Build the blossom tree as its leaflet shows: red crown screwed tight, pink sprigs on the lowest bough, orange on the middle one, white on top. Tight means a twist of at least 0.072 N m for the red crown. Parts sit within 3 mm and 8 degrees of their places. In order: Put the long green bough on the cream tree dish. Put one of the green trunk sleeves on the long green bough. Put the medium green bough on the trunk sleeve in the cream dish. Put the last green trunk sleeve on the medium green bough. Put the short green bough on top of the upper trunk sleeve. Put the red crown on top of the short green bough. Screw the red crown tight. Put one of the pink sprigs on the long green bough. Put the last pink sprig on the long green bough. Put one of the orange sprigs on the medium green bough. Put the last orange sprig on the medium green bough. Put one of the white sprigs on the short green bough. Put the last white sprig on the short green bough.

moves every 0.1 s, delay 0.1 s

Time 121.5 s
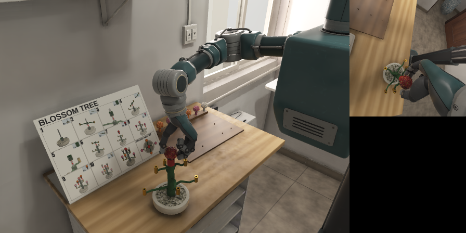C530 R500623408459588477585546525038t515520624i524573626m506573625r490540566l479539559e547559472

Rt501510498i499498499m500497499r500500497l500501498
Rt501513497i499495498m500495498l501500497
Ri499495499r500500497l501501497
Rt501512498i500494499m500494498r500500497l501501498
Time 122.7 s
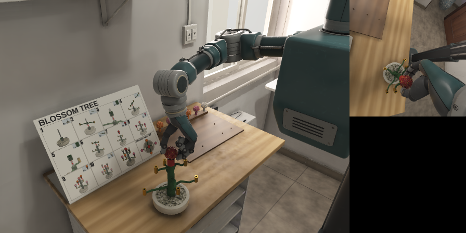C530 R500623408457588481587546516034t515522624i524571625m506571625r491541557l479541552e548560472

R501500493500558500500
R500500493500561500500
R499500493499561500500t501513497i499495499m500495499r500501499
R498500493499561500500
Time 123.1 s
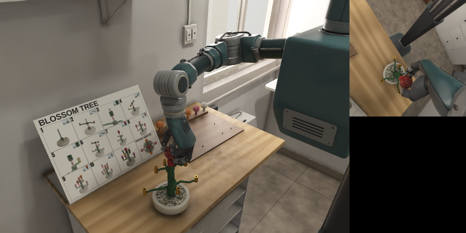C530 R500623408457588517575546453034t515522624i524571625m506571625r490542557l478542551e548562472

R497500494499561501500
R496500495500561501500
R495500496500561501500e500502499
R495500497499561501500
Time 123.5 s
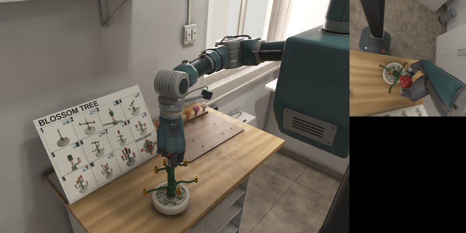C530 R500623407485589544513546412034t515522624i524571625m506571625r490543556l478542551e548565471

R494500498499561501500
R495500499500561501500
R495500501500561501500
R495501502500561501500
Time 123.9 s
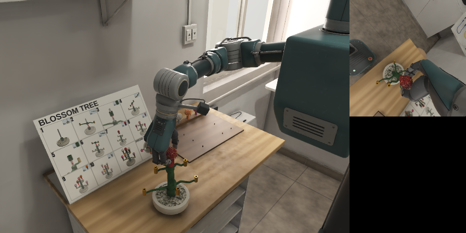C530 R499623407524588540442546433034t515522624i524571625m506571625r490543556l478542551e548567471

R496501503500561501500e500508497
R497502503500561501500e500508497
R498502504500561501500
R500503504501561500500e500502499
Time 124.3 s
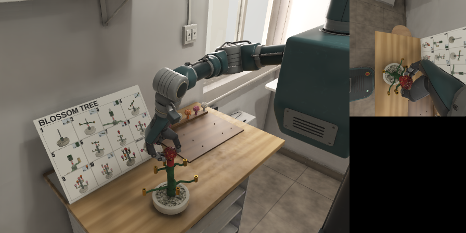C530 R499623408546588508412547500034t514522624i524570625m506571625r490543556l478542551e549570470

R501503504501561500500e499497500
R501502504501562500500t504514498e498493501
R502502503500562500500e498490502
R504502503501561500500e499490503
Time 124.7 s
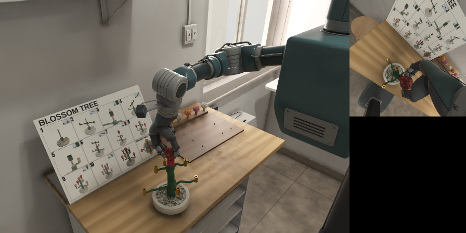C530 R499623408537588470443547567034t513521624i524570625m506570625r490543556l478542551e549570470

R504502502501555500500e499491502
R504502501501544500500e500499500
R502502500501529500500e501503500
R501502500501514500500
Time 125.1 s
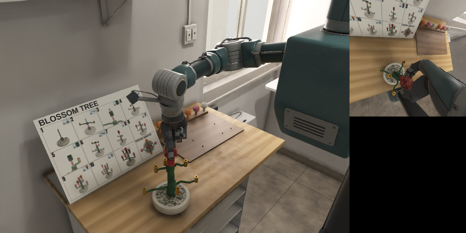C530 R500623408507588452505547588034t513521624i524570625m506570625r490543556l478542551e548567471

R500502500501502499500t505514498i499497500
R500502500501494499500
R499502500501493500500
hold
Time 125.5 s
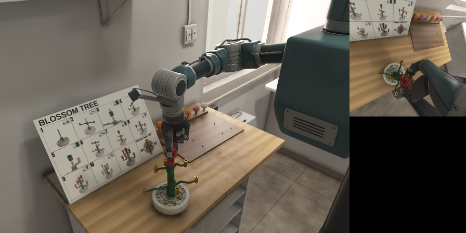C530 R500623408503588452513547587034t514521624i523570625m506570625r490543556l478542551e548568471

R500502500
hold
hold
R500501500500499499500t502507499i500498500m500498500
R500500500t499500500i500499500m500499500
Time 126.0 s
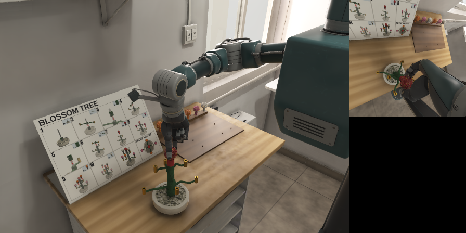C530 R500623408504588453510547588034t515521624i523570625m506570625r490543556l478542551e548567471

R500499500t500499500i500501500m500501500
R500499499t500499500i500502500m500502500
Rt501499500i500503500m500503500
Rt501498500i500503500m500503500
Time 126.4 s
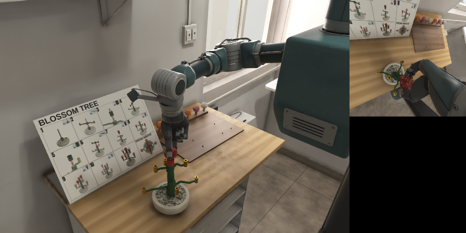C530 R499623409505588452510547588038t514518625i523571626m506572625r490543556l478542551e548567471

Rt501495500i500507500m500506500r500500503l500498502
Rt500496500r500499504l501497503
Rt500498500r500498507l500498505
hold
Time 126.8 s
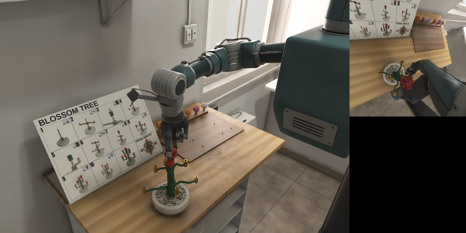C530 R499623409505588453510547588049t515514625i523578626m506578625r490542559l479539554e548567471

R501498499t500502500i500499500r500499506l500500505
R501491499t500507499i500497499m500498499r500500503l501500503
R501482500t500503500i500498500m500498500r500500502l501500503e498481504
R501472505500501501500t500505500i500498500m500498500l501500501e499470508
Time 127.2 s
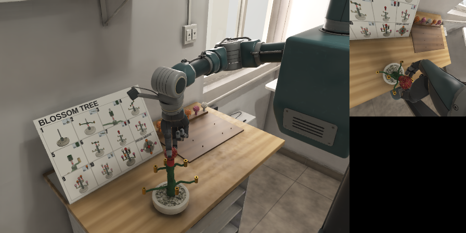C530 R500621409505588452509547588044t515518624i523577625m506577625r490540566l479539559e548567471

R503467514501504502500t500498500i501500500e506478513
R508477531501509504500t500498500
R512492547501514505500
R513502553501517506500
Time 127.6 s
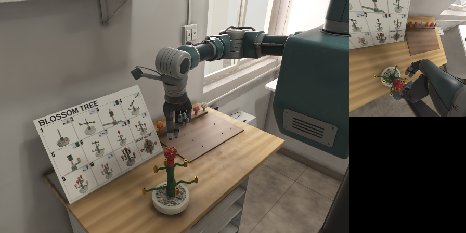C530 R501611417498589454515546587043t515518624i524576625m506576625r490540566l479539560e551558476

R512504550501518506500
R512507547502518507500
R514510549502519507500
R516515553502519507500
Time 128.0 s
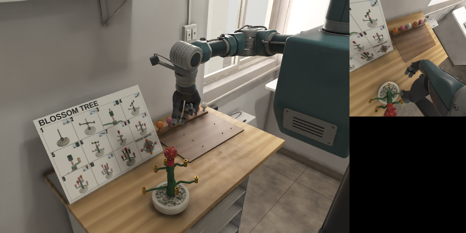C530 R505613439478588458532547582044t515517624i524576625m506576625r490540566l479539560e567560489

R518518557502519507500e550506521
R520522560502519507500e551506517
R521524562502519507500e552509513
R521528562501518506500e550510509
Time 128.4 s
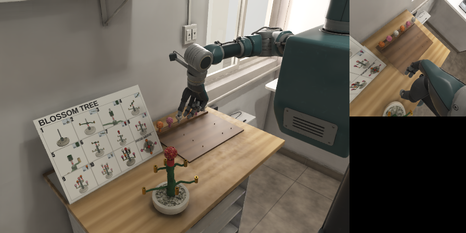C530 R512621463459586468549550572044t515517624i524576625m506576625r490540566l479539560e587563498

R521529562501517506500e546507506
R521528561502517506500
R522528560502518506500
R522528560502519507500
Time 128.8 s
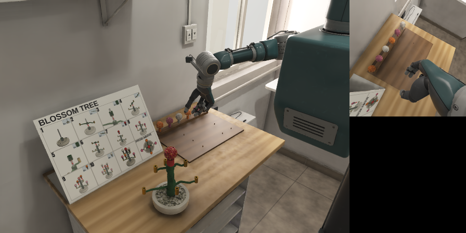C530 R519633489446582481561553559044t515517624i524576625m506576625r490540566l479539560e606566501

R522529561502519507500
R521527559503519507500e522506497
R520525557502519507500e515505497
R519523555502520507500e511506497
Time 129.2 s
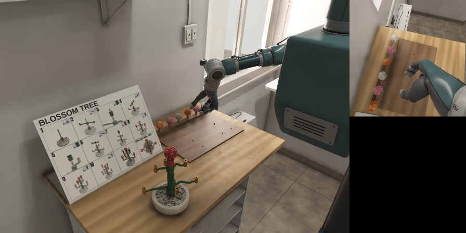C530 R527644515436577499569558543044t515517624i524576625m506576625r490540566l479539560e618570500

R518522553502519507500e506509497
R516519548502518507500
R514516541502517506500e500514495
R510510529502513505500e499516494
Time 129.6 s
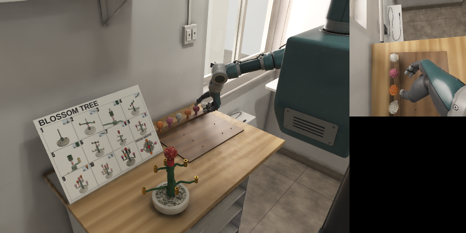C530 R534653538431570518572565525044t515517624i524576625m506576625r490540566l479539560e621573499

R507507518501509503500e498514495
R503503508e499508497
hold
hold
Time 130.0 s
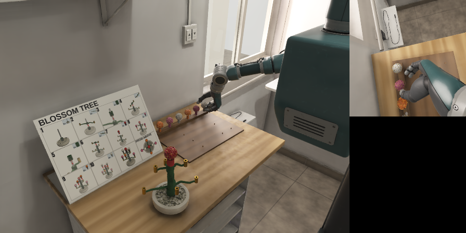C530 R536656546431567527572567518044t515517624i524576625m506576625r490540566l479539560e621578497

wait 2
R500499499
R499500499
R495502500
R490505501500500499500
